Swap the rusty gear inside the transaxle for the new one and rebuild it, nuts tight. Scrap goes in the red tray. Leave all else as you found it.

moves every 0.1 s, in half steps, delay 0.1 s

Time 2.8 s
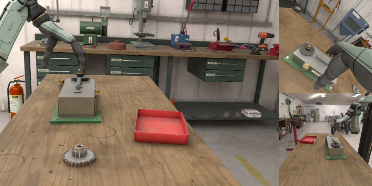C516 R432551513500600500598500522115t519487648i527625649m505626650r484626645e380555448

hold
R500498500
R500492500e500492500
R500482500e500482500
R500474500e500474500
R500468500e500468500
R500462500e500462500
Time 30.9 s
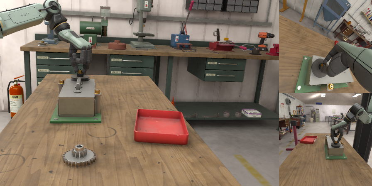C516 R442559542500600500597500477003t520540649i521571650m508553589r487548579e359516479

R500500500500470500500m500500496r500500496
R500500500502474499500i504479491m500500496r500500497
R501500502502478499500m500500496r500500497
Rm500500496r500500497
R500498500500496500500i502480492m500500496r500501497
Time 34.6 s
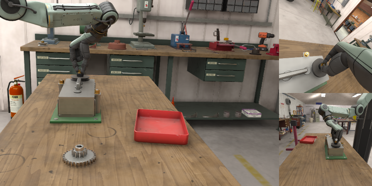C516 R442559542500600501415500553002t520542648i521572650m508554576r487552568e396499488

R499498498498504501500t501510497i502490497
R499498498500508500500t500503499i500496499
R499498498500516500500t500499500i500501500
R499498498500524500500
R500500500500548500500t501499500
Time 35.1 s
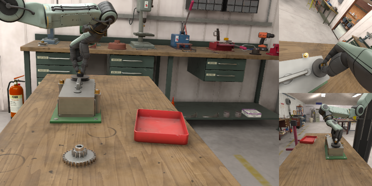C516 R442559542500600500421500561004t519540649i521573651m508554576r487552568e395500486

R498500501500570500500t501499500i500500499
R498500499500580500500t501497500i500503500
R498500499500582500500t501493500i499506500m500499503r500499503
R498500501500580500500t500494500i499506500m500498505r500499506
R500500500501578498500t499497500i499503500m500499509r500499506
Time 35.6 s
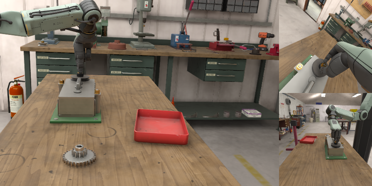C516 R442558542499600500476500597011t520535649i521578650m508553578r487551569e380510476

R500502500501576498500i499500500m500501506r500499506
R498502501500572500500i500499500m500500504r500498505
R498500501500568500500m500500503r500498505
R500500500499564498500i500499500
R500502500499560498500m500500503
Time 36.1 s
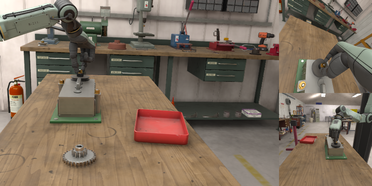C516 R442558542499600500544500590013t520534649i520579650m508552586r487548579e363517469

R500502500499558498500m499500503
R498502501499556498500
R498500501500554500500
R501500502498556501500
R501500502498556501500
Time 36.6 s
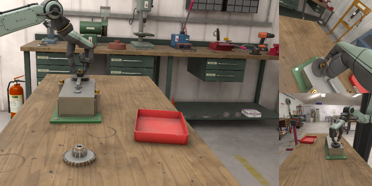C516 R442558541500600501584500554013t519534649i520579650m508552589r487548579e355519467

R499500502500556500500
R498502501500558500500
R500500500498562501500
R500500500498566501500
R501500502498570501500
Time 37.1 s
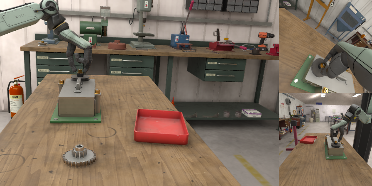C516 R442558541500600501600500501013t519534649i520579650m508552589r487548579e355518472

R501502502498572501500
R501500502498576501500
R498500501498572501500
R498500501498546501500
R500500500
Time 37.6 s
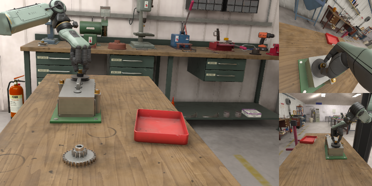C516 R442558542501600500579499439013t519534649i520579650m508552589r487548579e363513487

R500500500501502502500
R500498500
Rt500501500i500497500
R501500502500498500500t500505500i501494500
R501502502500496500500i501494500
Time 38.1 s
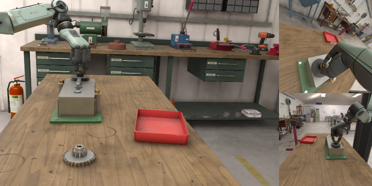C516 R442558542500600500578500437010t520535649i521576650m508552589r487548579e365512489

R498502501501494502500t500504500i501494500
R498500499501492502500t500504500i500495500
R499500498500488500500t500504500i500499500
R500500500500482500500t499500500i500497499
R500500500500458500500t500504499i501492498m500500499r500500499
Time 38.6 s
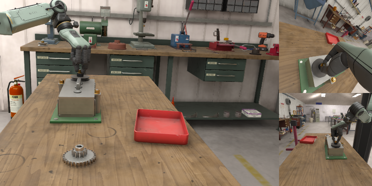C516 R442559542500600501583501444004t520539649i521572651m507552589r487548579e364513487

R500500500500436500500t501509497i502487496m501500496r500500497
R498500499500426500500t501512496i502485495r500500496
R498500499501426498500m500500496
R498500499501432498500t501512496i502485495m500500496r500500497
R498500499502436499500m500500496r500500497
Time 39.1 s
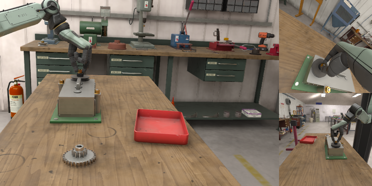C516 R442559542500600500600500500002t520540648i521570650m508553585r487548576e357517475

R498500499502438499500m500500496r500500497
R498500499502440499500m500500496r500501497
R499500498500442500500m500500496r500501497
R499500498500444500500
R498500499502444501500t501512497m500501497r500501497
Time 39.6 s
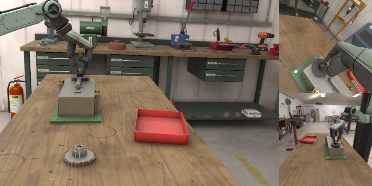C516 R442559542500600500584500554002t520541648i521571650m508553578r487549571e354519468

R499500498501444502500
R499500498500442500500
R499500498500440500500r500502499
R499500498501436502500
R499500498501434502500
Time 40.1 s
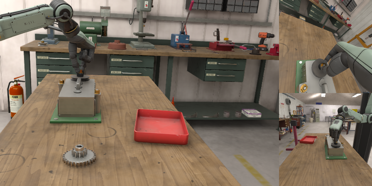C516 R442559542501600500537500593003t519541648i521571650m508554576r487552568e362517469

R499500498501430502500
R499500498501426502500
R499500498501422502500
R499500498499420502500
R501500498498418501500
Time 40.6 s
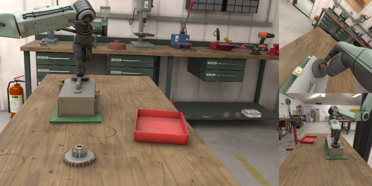C516 R442559542500600501476499597003t519541648i521571650m508554576r487552568e376513474

R501500498498416501500
R500500500499416502500
R500500500499422502500
R501500498499452502500
hold
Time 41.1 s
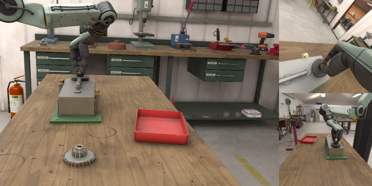C516 R442559542500600501417500556003t519541648i521570650m508554576r487552568e395500486

R499500498500498500500
hold
hold
R502500499498504501500t503509498i502489497
R500500500498508501500t501503499i501496499
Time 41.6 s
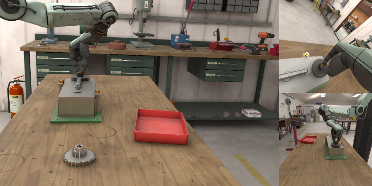C516 R442559542499600500416499554003t519541648i521571651m508554576r487552568e396499487

R500500500500514500500t500499500i500500499
R499500498500524500500i500501500
R501500498500548500500t500499500
R500500500500570500500i499500500
R500500500500580500500t500497500i499502499
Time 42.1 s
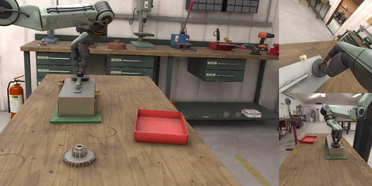C516 R442559542499600500435500576006t518539649i521573651m508554576r487552568e392503484

R500498500499582498500t501494500i499507499m500499503r500498503
R500500500501580498500t501495500i499507499m500497505r500499506
R498500501502578499500m500499509r500499506
R498500501500576500500i500501500m500500505r500499507
R498500501499572498500i500499500m500500504r500499505
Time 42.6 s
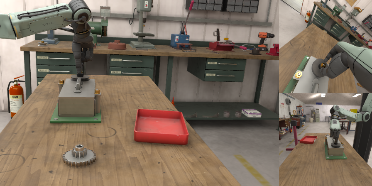C516 R442558542499600500513500599014t519533649i520581650m508552584r487550575e369515472

R498502501499568498500i500498500m500500503r500498505
R498502501500564500500
R500502500500560500500m500500503
R500502500499558498500m499500503
R501500502499556498500
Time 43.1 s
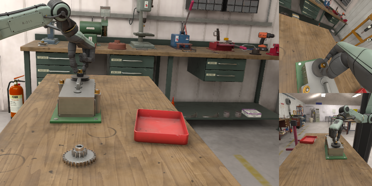C516 R442558542499600501563500578013t519533649i520579650m508552587r487548579e358518468

R499500502500556500500m500501502
R498500501498556501500m500501501
R500502500498556501500
R501500502500556500500
R501500502500558500500
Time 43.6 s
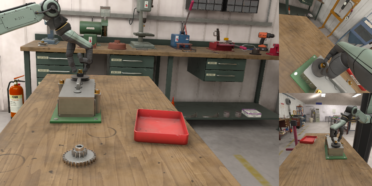C516 R442558542499600501594501535013t519533649i520579650m508552590r487548579e354519469

R500500500498562501500
R498500501498566501500
R499500502498568501500
R501502502498572501500
R501502502498576501500
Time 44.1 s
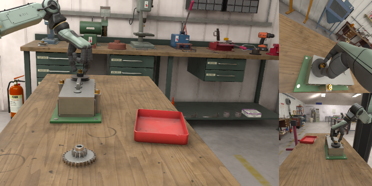C516 R442558542500600501597500474013t519533649i520579650m508552590r487548579e358517477

R500500500498572501500
R500498500499546502500
hold
hold
R499500498500500500500
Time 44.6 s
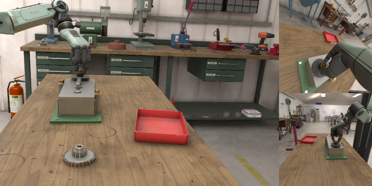C516 R442558542500600500577500437013t519533649i520579650m508552590r487548579e365512489

R500500500
hold
hold
hold
R498502501
hold
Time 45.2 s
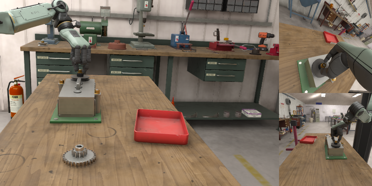C516 R442558542500600500577500437013t519533649i520579650m508552590r487548579e365512489

hold
R501500502
hold
R500500500
R499500498500498500500t500503500i500498500
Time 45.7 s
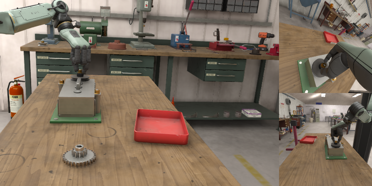C516 R442559542500600500577500437013t519533649i520579650m508552590r487548579e365512489

R500500500500496500500t500507500i500494500
R500500500500496500500t500504500i501491500
R500500500500494500500t500504500i500496500
R500500500500492500500t500504500i500496500
R500500500500488500500i500501500
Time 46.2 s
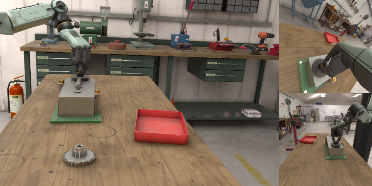C516 R442559542500600500580500440005t519539649i521573650m508552590r487548579e365512488

R500500500500470500500t500501499i500498499
R500500500500444500500t501505498i501493498m500500498r500500499
R499500498500430500500t501509497i502488496m500499496r500500496
R499500498502428499500t501511497i502487496
R498500499502430499500t501511497m500500496r500500496
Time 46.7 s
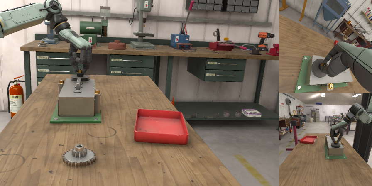C516 R442559542499600499598501480002t520540648i521571650m508552587r487548577e359516480

R498498501502432499500m500500496r500500497
R500498500502436499500m500500496r500500497
R499500498502440499500m500500496r500501497
R499500498502442499500m500500496r500501497
R499500498502444499500
